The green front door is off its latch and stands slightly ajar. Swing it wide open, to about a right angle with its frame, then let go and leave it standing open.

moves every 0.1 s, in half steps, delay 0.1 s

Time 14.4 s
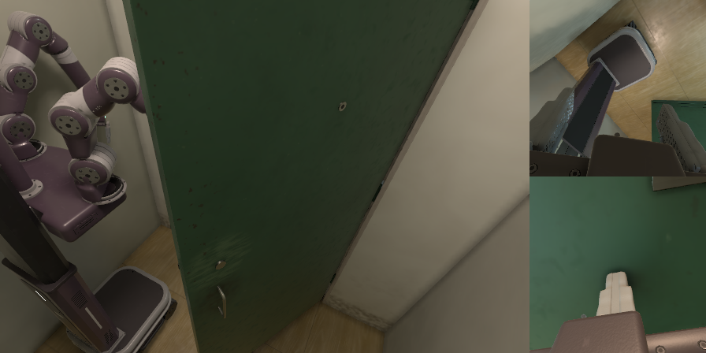C541 R504629372567492426426496433000e427577412 L331694511492598480594514531094e324576495

R574498421
R574500423500496500500
R572500429502494501500
R571498433
R569496439501494498500
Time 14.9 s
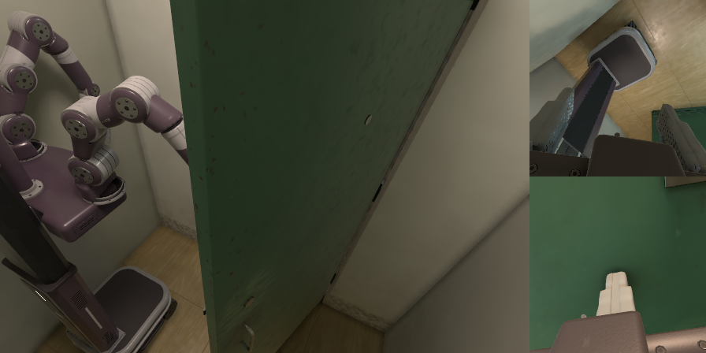C541 R522629354569492428428497431000e436583403 L332694511492598480594514531094e324576495

R566496444
R562498449500494500500
R559498452500492500500
R556496458500492500500
R555496461500494500500
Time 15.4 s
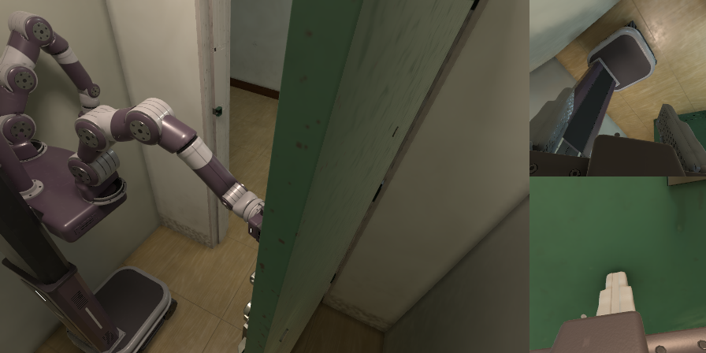C541 R539629338572492431430497428000e446591394 L332694511492598480594514531094e324576495

R552496465500494500500
R549498468499494498500
R544496471499494498500
R541496472498492499500
R538496477500492500500
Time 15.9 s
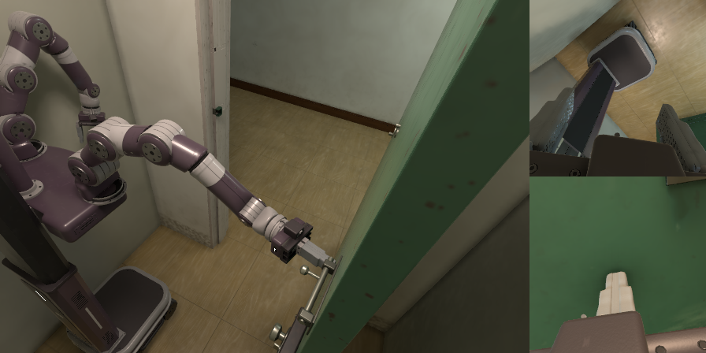C541 R553629328574491434433498425000e453601388 L332694511492598480594514531094e324576495

R533496480500494500500
R530496481499494498500
R527496485
R524496488498496499500
R519496491500496500500
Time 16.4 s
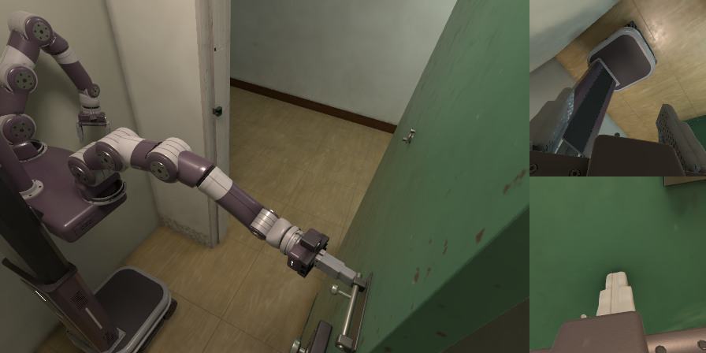C541 R562629322577491437437498422000e457610383 L332694511492598480594514531094e324576495

R515496492
R510498493500498500500
R505496497498498499500
hold
hold
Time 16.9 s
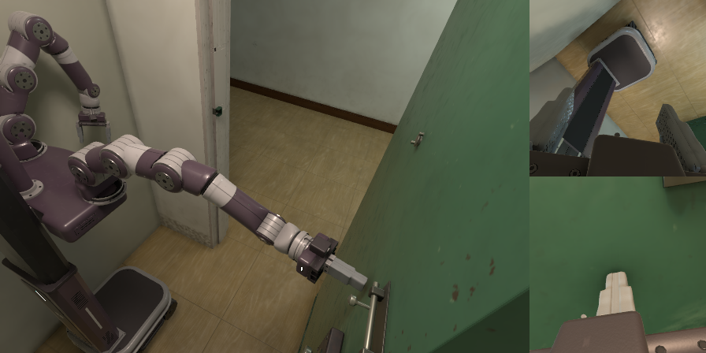C541 R567628320579491439439498421000e460615382 L332694511492598480594514531094e324576495

R496498501
R491498502500500500540
R470498512500500500540
R440498527500500500540
R416496541500500500540
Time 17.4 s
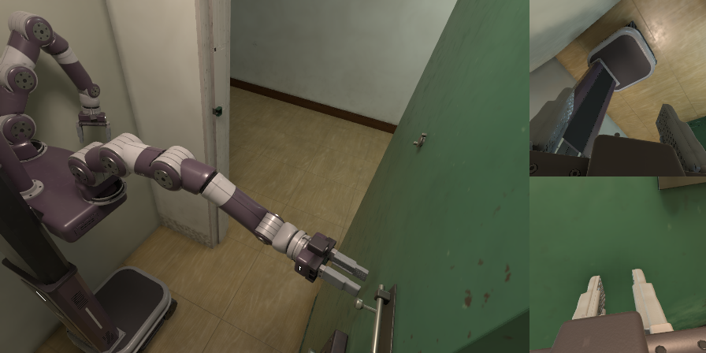C541 R564629321579491439439497421040e458612382 L332694511492598480594514531094e324576495

R404496546501500498536
R404498546
R409502543
R423502537
R440500527
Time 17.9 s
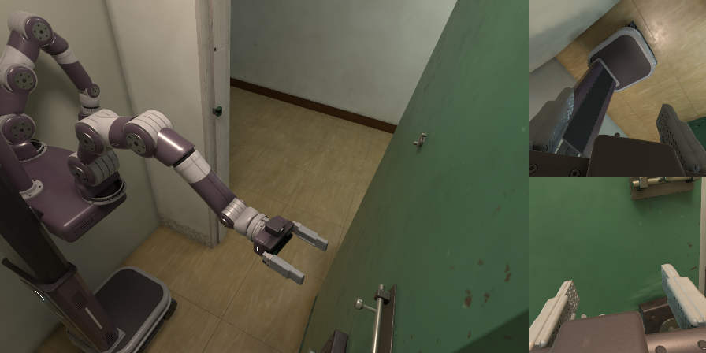C541 R541629333579490440439498421094e444593389 L332694511492598480594514531094e324576495

R465498515
hold
hold
hold
hold
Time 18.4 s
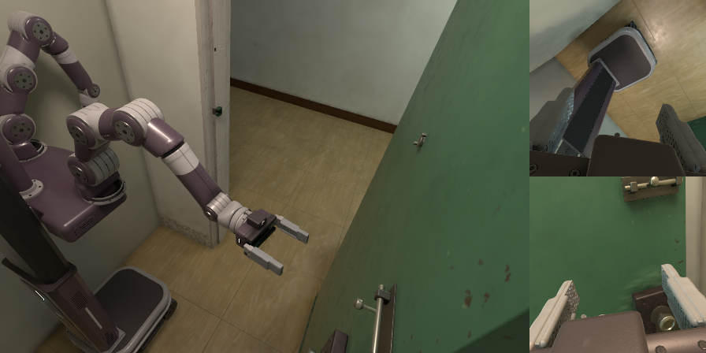C541 R533629336579490439439498421094e440589391 L332694511492598480594514531094e324576495

hold
R493496502
R491496502
R493496502
hold
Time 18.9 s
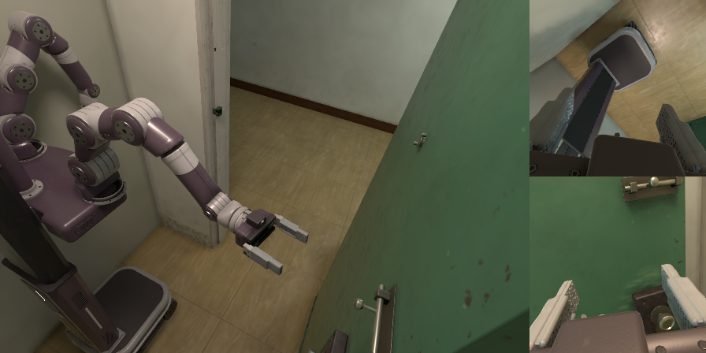C541 R532629337579490439439498421094e439589391 L332694511492598480594514531094e324576495

hold
hold
hold
hold
hold
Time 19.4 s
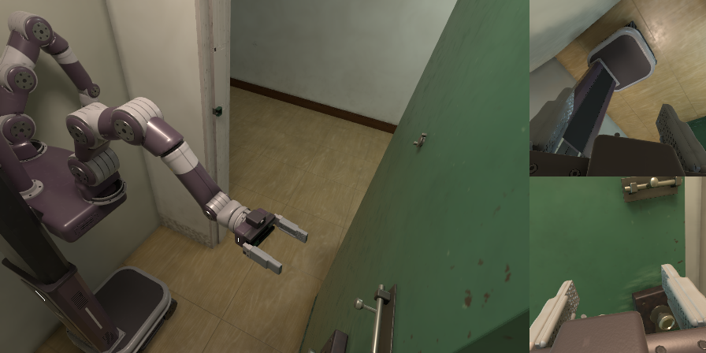C541 R532629337579490439439498421094e439588391 L332694511492598480594514531094e324576495

hold
hold
hold
hold
hold
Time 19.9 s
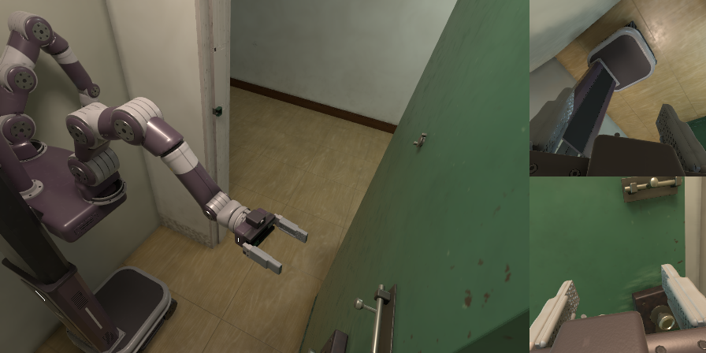C541 R532629337579490439439498421094e439588391 L332694511492598480594514531094e324576495

done
